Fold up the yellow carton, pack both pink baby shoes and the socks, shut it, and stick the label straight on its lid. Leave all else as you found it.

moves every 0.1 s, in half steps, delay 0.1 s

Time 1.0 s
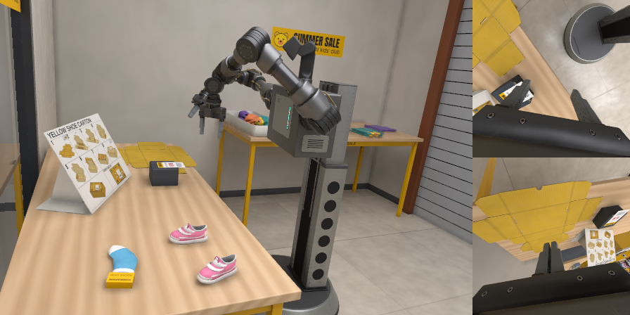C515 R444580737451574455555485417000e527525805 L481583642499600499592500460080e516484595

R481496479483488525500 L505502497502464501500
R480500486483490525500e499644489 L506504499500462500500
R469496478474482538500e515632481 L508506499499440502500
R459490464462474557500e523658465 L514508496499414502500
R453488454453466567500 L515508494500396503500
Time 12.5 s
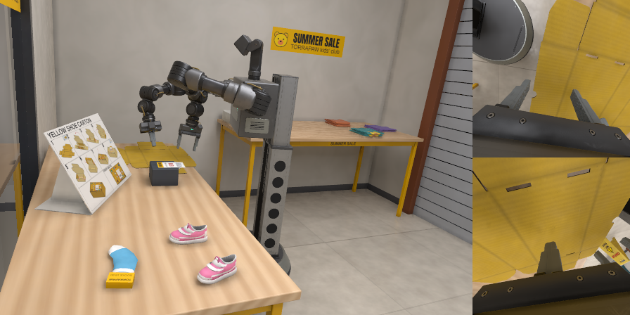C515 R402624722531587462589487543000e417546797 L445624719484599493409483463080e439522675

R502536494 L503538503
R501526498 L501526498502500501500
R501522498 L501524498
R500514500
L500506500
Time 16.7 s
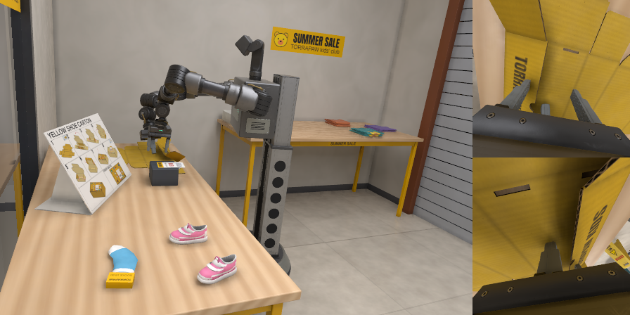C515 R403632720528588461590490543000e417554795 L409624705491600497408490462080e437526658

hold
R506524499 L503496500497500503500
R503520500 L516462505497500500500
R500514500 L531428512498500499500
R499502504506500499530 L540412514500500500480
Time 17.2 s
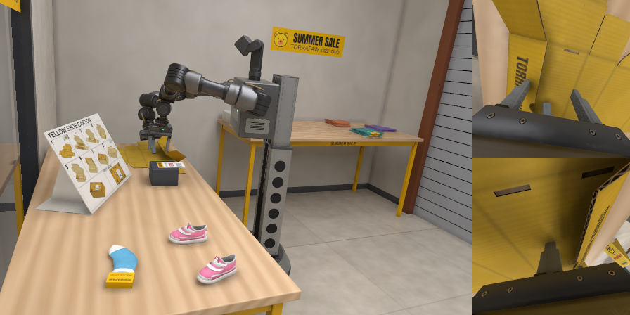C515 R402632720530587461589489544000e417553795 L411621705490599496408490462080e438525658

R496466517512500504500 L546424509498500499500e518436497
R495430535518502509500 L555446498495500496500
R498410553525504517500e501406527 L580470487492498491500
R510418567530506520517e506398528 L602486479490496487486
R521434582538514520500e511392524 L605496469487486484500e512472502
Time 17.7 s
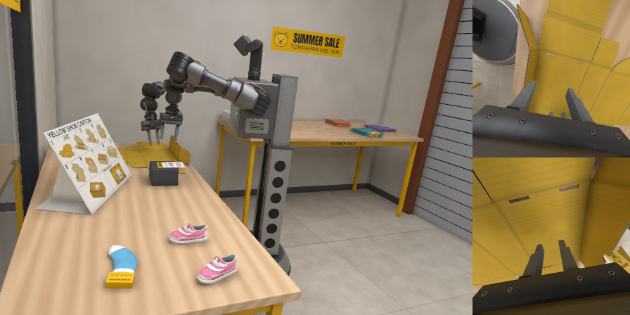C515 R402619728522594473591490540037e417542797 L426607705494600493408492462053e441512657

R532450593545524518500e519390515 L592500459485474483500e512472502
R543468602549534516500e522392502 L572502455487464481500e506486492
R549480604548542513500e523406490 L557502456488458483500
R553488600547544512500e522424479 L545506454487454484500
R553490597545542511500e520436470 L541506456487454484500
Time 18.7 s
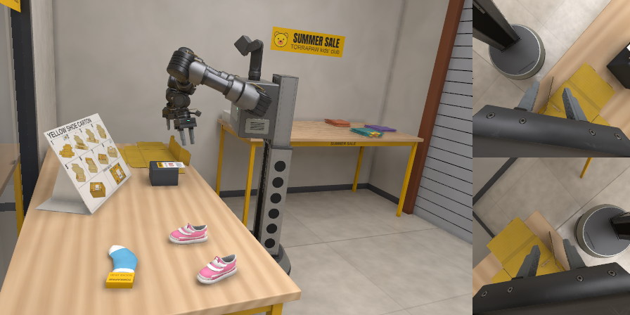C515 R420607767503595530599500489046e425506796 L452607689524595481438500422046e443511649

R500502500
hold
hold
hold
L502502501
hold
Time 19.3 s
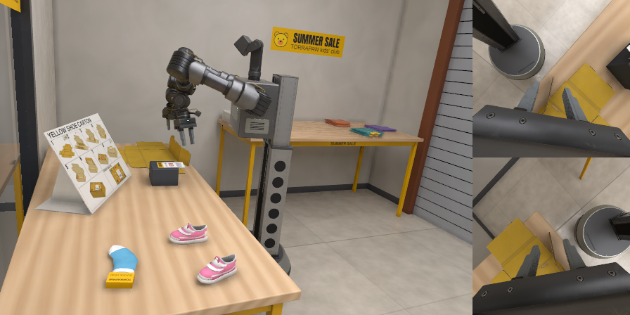C515 R420607767504595531599500488046e425506795 L452607689524595481437500422046e443511649

hold
hold
R498526509500500500490 L501524493500500500490
R496550515500502500482 L503548487500502500482
R495560519 L504560485
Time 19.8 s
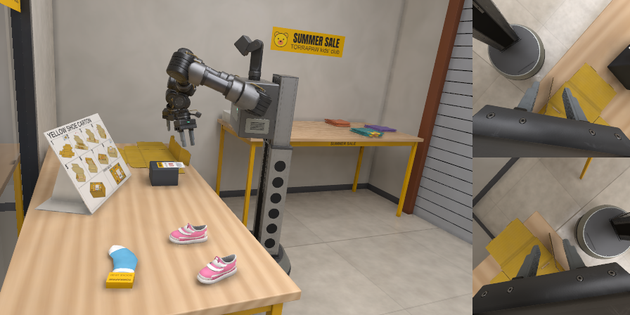C515 R420610768504595531599500488038e425507795 L452610688524595480437500422039e442512649

R496552515 L504552488
R500532510 L503532493
hold
hold
R500500500500500500472 L500500500500500500472
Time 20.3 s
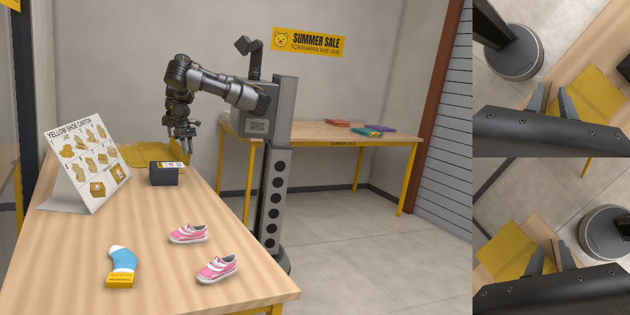C515 R419619771504595531599500487028e422515797 L453619686524595480437500423028e440520648

R500500500 L500500500
hold
hold
hold
hold
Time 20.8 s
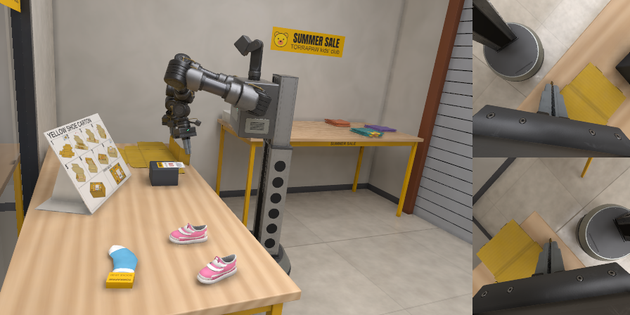C515 R419618770503595531599501487002e422515796 L453618686524595480437500423002e440520648

hold
hold
R490504500500486497500 L493504492503516500500
R477504500500468497500 L481504485503534500500
R461504494498444499500e502492491 L466504478503556500500
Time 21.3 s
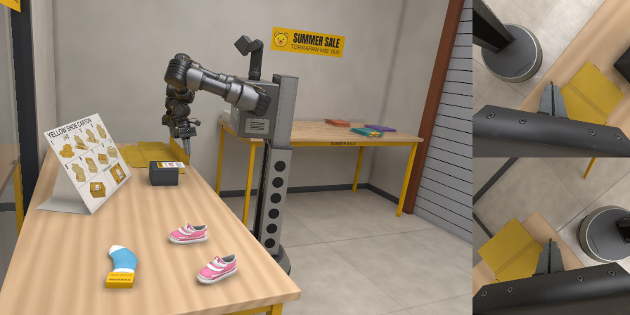C515 R418618770501595532600501493002e422514796 L452618685523595478432499427002e440519649

R449504490497424497500e505486491 L455506473504574501500
R445506482497414497500 L446506477504586501500
R448506476496410499500 L444508483504592501500e505480517
R451506468496406499500e497512526 L442508492503594503500e505480519
R458506463496406499500e495518532 L446508500503592503500e505484517
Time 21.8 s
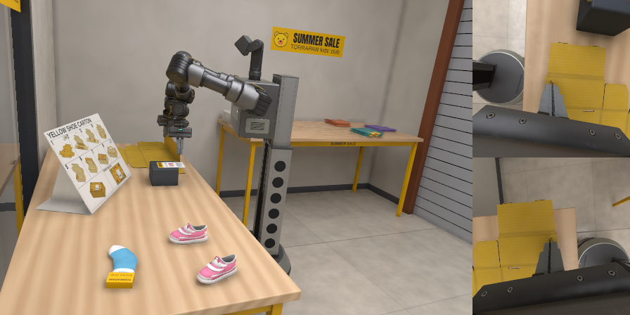C515 R407618767483595527582499557002e423511793 L441618680506595469401501485002e441515653

R466506457496406499500e494528539 L446506510502594501500
R474506453497406500500e494528542 L448506517502594501500
R481504451497406500500e498518537 L451506525500594503500
R489504447496406502500e500510531 L456504532500594503500
R497504446497406500500e502508530 L464504538500594503500
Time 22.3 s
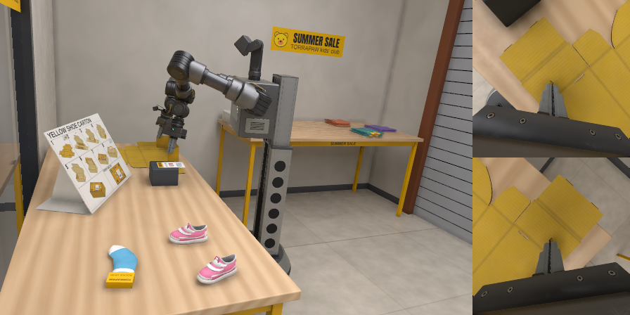C515 R400618756470595506516499599002e422516801 L429618683482595476420501560002e442511655

R504504447497406500500e502510530 L468504543500594503500
R513504449497406500500e502512530 L477504548499594502500
R519504451497406500500e502510530 L482504550499594502500
R528504456497406500500 L491504552502594501500
R534502461497406500500 L500504551502594501500
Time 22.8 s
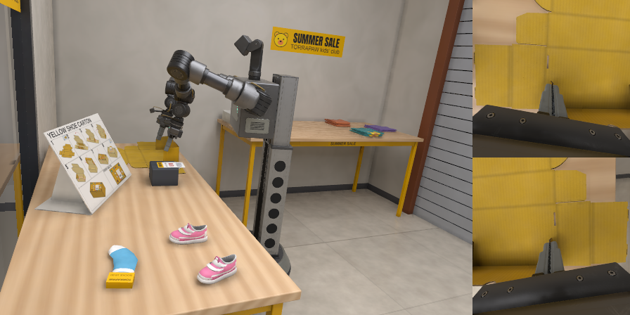C515 R403618744475595482441500581002e422517807 L423618694470595496487500599002e442511652

R539504467499406502500 L508504550500594500500
R544504474500406500500 L518504548500594500500e501512473
R545504482500410500500e501502508 L523504545500592500500
R544504490500418500500e501496498 L527504537500582500500
R535504495500436500500e501494493 L523504526498562499500
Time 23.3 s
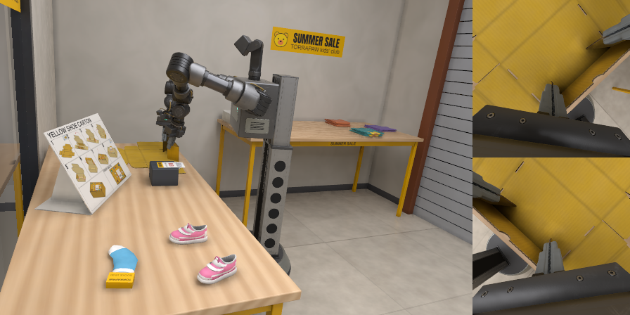C515 R413618738495595469401500516002e423519812 L426618706475595520561499579002e443513644

R523504498502458501500 L516506515497542500500
R511504499502478501500 L508506506497522500500
hold
R500506497
L498506499496502499500
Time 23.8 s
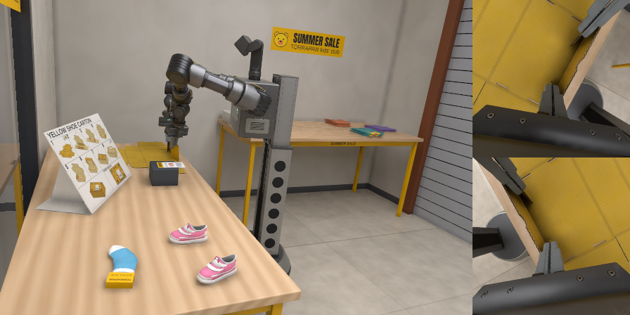C515 R417618738503595468400500491002e423518812 L429618709481595526579499562002e443514641

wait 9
L497506497496498499500
R491506498502512501500 L495506493496488499500
R484506497502526501500 L489506488496474499500
R473504501502546501500 L482506478496454499500
R463504504502562501528 L478506470496436499528
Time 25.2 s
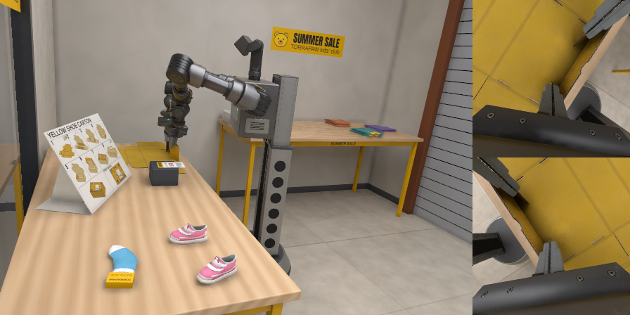C515 R415618738500595468400501502002e423518812 L427618707478595523571499570002e443514642

R458504510502576501500 L477506461496426499500
R458504517502580501500e497498487 L481506456497420500500e498488534
R460504521502582501500 L485504455497418500500e498486537
R463500527502582501500 L491498457497418500500e499486536
R470500527500574503500 L499498460497426500500e499492530
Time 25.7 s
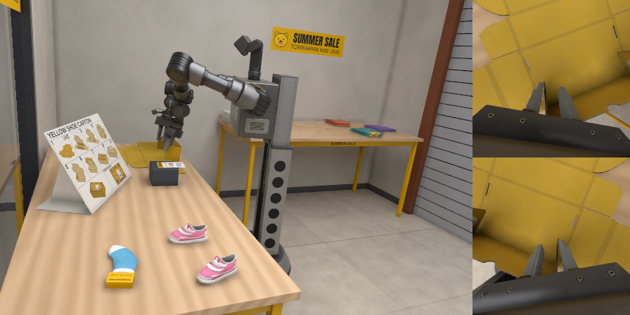C515 R405619741481595476422501563030e422518810 L423619698470595505514499599030e442512647

R477498525499564502500 L502500463499434502500e498494524
R484500520500548500500 L501500473500452500500
R489500514500532500500 L501500483500468500500
R495502506502516501500
R499500502
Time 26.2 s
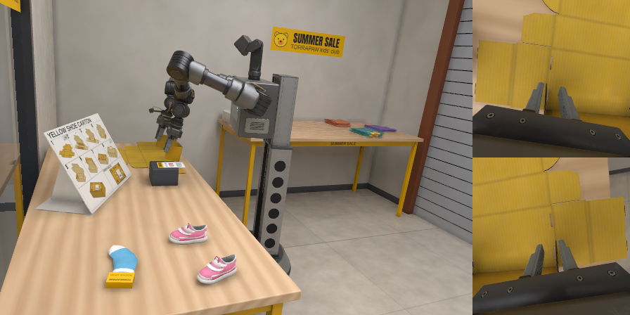C515 R400619746472595486456500590030e422518807 L423619691471595491470500595030e442511652

hold
L501500498500500500500
hold
R487502497500502497506 L488502493501496498506
R465504489501506496500 L467506484501492496500
R436510490501510493522 L447510464503490493522
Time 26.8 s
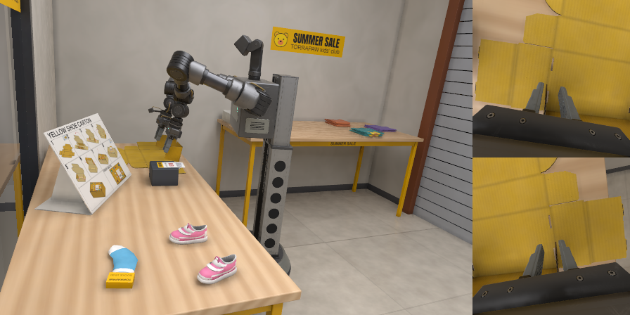C515 R399619746473595487458500591030e422518806 L421619690471595491468500595030e442511652

R414514495502510488500 L433514443508492491500
R403516506501506483500 L431516426512494489500e508540404
R401516515498502480500 L437516418514498489500e515544396
R403518522496500479500 L446520417517500485500e519540407
R411522521496500479500e486552450 L452522425517502485500
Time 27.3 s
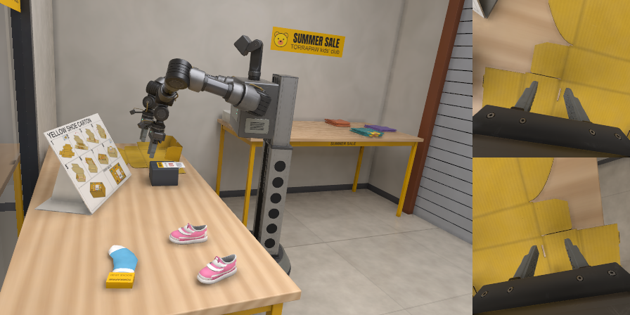C515 R377623747485598489463505593052e419524801 L406622674481598498463495593052e443519634

R431530516498498477500e487560433 L461532443517502485500
R456542510499498479500e493568422 L474542466517502485500
R477544502500498484500e496566432 L485546483514502486500e501558480
R492540501499500492500 L495540493e496556489
R497526500 L500526500e499532492
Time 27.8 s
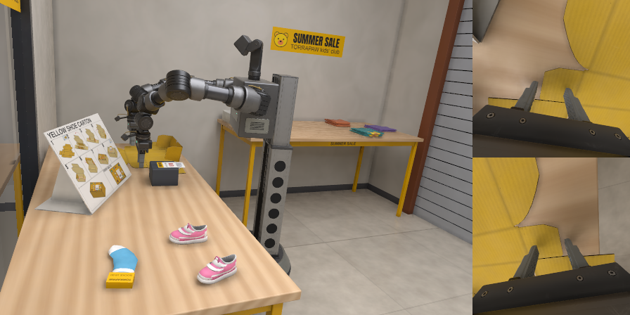C515 R364631749503599487463513592052e417539785 L398632663494599511464487592052e445529623

L500514503
hold
hold
R506510492 L500512513
R511508483 L498508524
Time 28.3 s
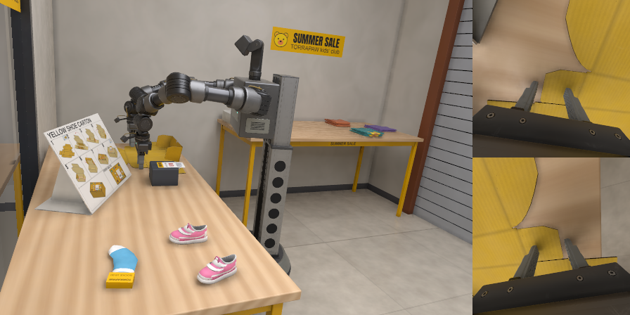C515 R364632749502599487463513592052e417542783 L398632663494599510464488592052e445533623

R515506479 L499506530
R515504479 L499504530
R511500483 L499500520
R509496486 L499496520
R509486486 L498486522
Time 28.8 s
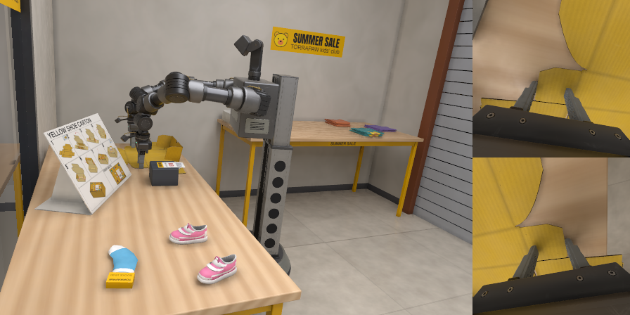C515 R366633747502599489463511592054e417541783 L398632666495599509463490593053e444533625

R508476481 L494474523506500502500
R510466475 L491462526
R514462467 L489458532
R516458459 L487456541
R519460451 L482456550
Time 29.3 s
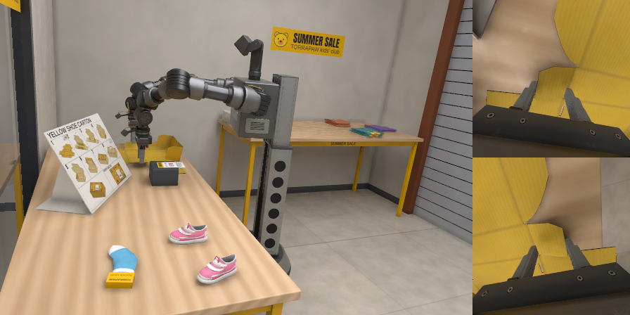C515 R367625746501599490464510593055e417536783 L398625667495600508463490592055e444529626

R522464441491498495500 L479460560511500506507
R524472435487498494500 L477468566515500507500
R525484431478500492500 L475482572521500509500
R528496427471500492500 L472494575526500513500
R528514425466502491500 L471514580529500515500e498528490
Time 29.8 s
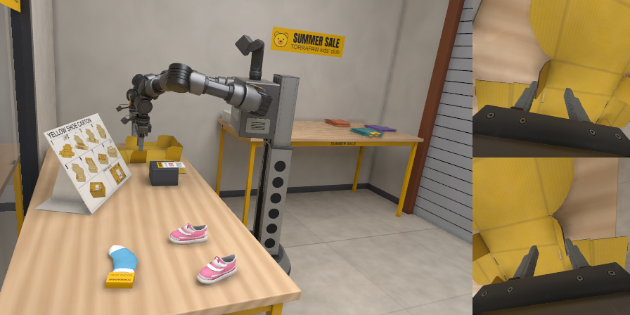C515 R372613734503598483464517592052e418529781 L393613679490598515464483591052e443523631

R528534425466502491500 L471534580531498515500
R524562435466502491500 L475564569531496515500
R516580451466502491500 L477584556530496514500
R504558480471502494500 L476558555523498513500
R496534517483502499500 L482534557514500509500
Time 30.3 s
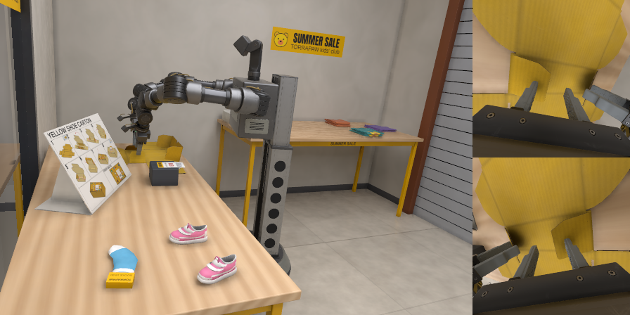C515 R377624719509590458466543584052e417540788 L386624696478590536466458584052e442535629

R485516547 L481514565508500506500
R476508561 L477508566
R475504559498500499500 L475506562
R478502552 L479504555
R488500531 L488504534
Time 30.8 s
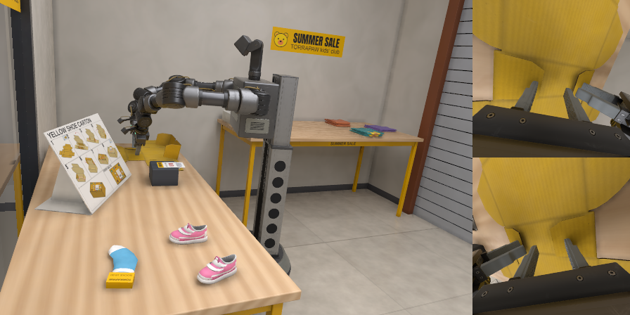C515 R373627730509588453467547582052e417545797 L381626710475588540468453582052e439542639

hold
hold
R498502499
hold
hold
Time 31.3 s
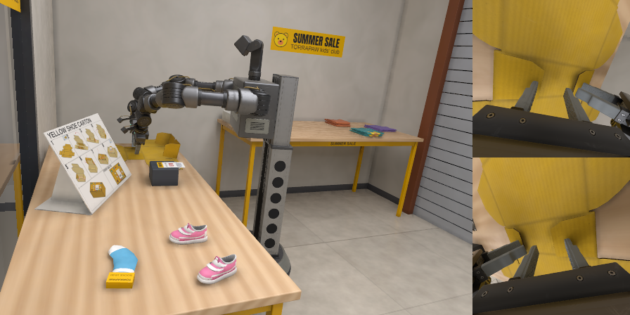C515 R372627733509588453467547582052e417545798 L380626713475588540468453582051e438543643

R496480512510502503500 L507482482490500497500
R491456526519502508508 L516460461481500492508
R490430544528502513500 L528434440472500490500e506414505
R492422561533500514500 L541424427469502488500
R493428582530500511500 L556428419469502488500
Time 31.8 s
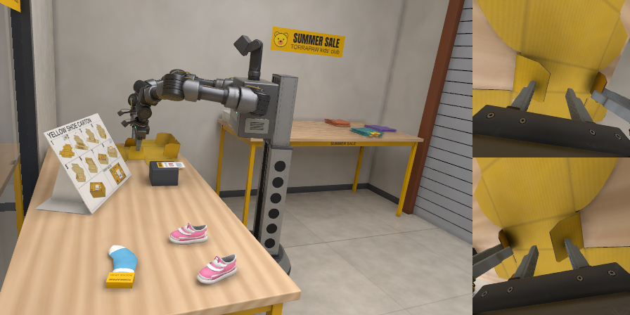C515 R370618739504594466466533588059e417537798 L383618705479594528466466588060e438534643

R496448600525500507500 L568448413473500489500
R501480614516500503500 L578480414481500492500
R508506614 L584506419486500491500
R512526615 L586526423491500492500
R513534614501500498500 L586536423491500492500e526502433
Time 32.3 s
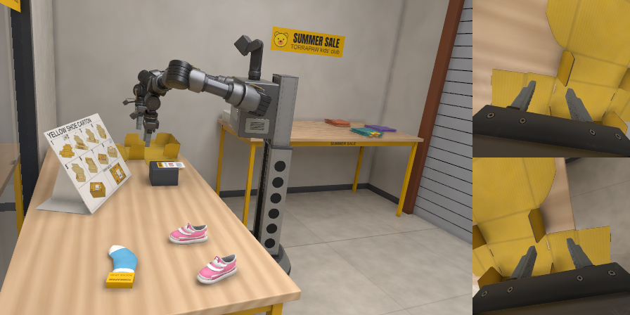C515 R370610765499598480464519592060e421525810 L401611685487598511464485592060e444520633

R513538611501500496500 L586540426492500494500e526506436
R514540607 L584540429493500492500e526510439
R514544597498498496500 L576544435
R514552578498498496500 L563550448499502494500
R511562550498500493500 L542556470507502495500
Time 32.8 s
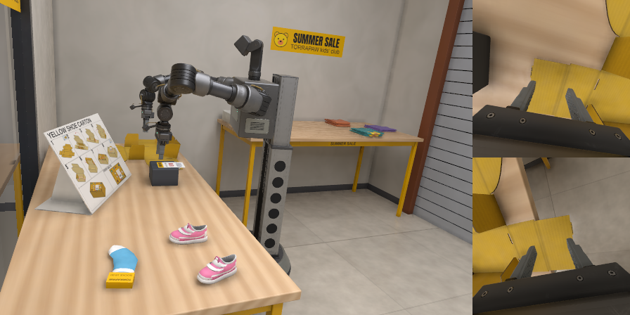C515 R374620791502598479464520591060e426530828 L421621668491599507464491593060e450522616

R510566523496500492500 L523560488510500498500
R505554504 L510552498507500498500
R501536498 L503540500
R500518500500500500500 L502522501
hold
